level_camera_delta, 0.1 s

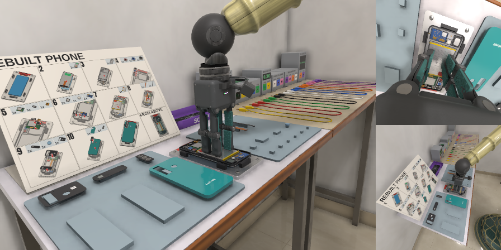R 51 218 556, 0 100 0, -70 0 -71, 30. Camera 1140, -2 29 96, 100 7 0

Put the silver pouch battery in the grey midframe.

R500498499500500500500
